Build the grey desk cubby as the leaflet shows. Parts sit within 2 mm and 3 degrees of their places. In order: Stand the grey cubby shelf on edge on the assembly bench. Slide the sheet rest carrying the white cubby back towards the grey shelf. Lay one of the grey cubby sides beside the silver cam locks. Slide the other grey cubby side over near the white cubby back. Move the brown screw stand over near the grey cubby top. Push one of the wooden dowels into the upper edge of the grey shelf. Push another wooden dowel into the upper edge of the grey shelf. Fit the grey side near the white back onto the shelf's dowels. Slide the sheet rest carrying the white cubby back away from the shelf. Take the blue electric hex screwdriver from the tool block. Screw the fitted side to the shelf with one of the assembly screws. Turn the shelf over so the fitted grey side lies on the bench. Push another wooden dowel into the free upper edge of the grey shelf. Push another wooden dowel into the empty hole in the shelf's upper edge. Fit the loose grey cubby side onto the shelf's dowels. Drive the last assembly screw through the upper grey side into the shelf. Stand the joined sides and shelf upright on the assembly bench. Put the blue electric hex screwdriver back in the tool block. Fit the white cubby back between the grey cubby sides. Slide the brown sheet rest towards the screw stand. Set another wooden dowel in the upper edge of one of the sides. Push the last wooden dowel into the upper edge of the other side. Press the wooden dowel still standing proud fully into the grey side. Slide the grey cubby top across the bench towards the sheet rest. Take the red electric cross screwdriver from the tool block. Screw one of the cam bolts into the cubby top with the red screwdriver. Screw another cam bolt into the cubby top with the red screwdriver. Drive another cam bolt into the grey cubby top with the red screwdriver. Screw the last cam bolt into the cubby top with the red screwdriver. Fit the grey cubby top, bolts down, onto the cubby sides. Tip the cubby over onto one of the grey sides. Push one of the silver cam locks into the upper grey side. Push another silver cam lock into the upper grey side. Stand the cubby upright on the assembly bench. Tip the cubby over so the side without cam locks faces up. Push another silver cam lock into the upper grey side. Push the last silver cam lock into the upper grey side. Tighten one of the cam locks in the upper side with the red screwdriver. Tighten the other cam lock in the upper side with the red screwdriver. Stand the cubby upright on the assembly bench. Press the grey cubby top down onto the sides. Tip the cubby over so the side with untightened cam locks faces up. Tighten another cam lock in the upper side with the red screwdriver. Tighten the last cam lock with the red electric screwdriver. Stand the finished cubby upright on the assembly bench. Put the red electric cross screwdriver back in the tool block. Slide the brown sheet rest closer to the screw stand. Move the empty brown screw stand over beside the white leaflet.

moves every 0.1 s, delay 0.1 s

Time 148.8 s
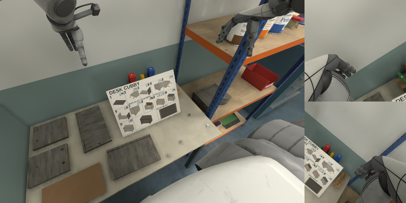C549 R564567378500600500440500580104t509490633i525612635m507613635r489613631e633565308 L423574364500600500560500420104t509510633i525388635m507387635r489387631e387523272 E464549

E413487
hold
hold
hold
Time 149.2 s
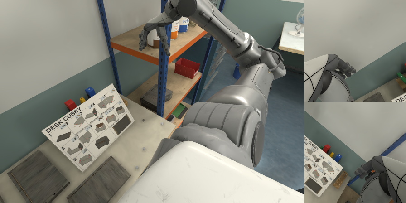C546 R498569390500600500413500549104t509490633i525612635m507613635r489613631e590567354 L375575320500600500587500451104t509510633i525388635m507387635r489387631e380524221 E440545

hold
hold
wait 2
E503500
E516499
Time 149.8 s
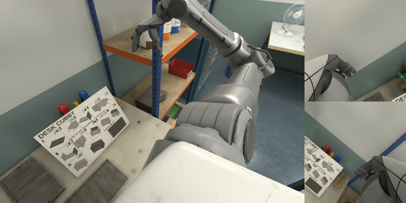C545 R494569390500600500411500546104t509490633i525612635m507613635r489613631e587567356 L373575317500600500589500454104t509510633i525388635m507387635r489387631e380524218 E438545

E539497
E568494
E597492
E623489
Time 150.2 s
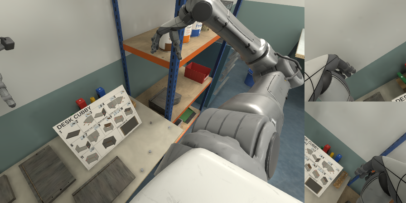C544 R521569389500600500420500561104t509490633i525612635m507613635r489613631e607567340 L390575337500600500580500439104t509510633i525388635m507387635r489387631e380524238 E448544

E645488
E663486
E674485
E679485
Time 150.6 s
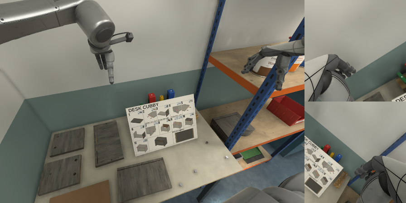C542 R608570349500600500469500595104t509490633i525612635m507613635r489613631e651568260 L470576381500600500531500405104t509510633i525388635m507387635r489387631e407525305 E482541

E677485
E670486
E656487
E637488
